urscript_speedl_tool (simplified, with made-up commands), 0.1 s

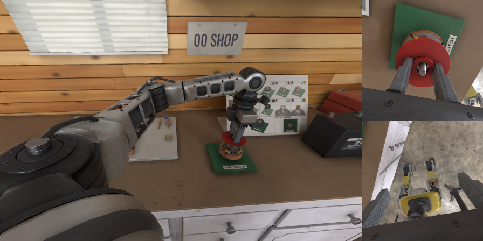R 285 12 15, 0 100 0, 64 0 -77, 110. L 199 324 397, -1 100 0, 7 0 -100, 34. Base. Head 50 33. Camera 445, 0 54 84, 100 0 0

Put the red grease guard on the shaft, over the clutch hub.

right: speedl(in_tool([0.000, 0.000, 0.000, 0.00, 0.00, 0.00]), a=5)
right: rq_move(0)
left: speedl(in_tool([0.000, 0.002, 0.023, 0.00, 0.00, 0.00]), a=5)
left: rq_move(255)
set_base([0.000, 0.000, 0.00])
set_head([0.00, 0.00])
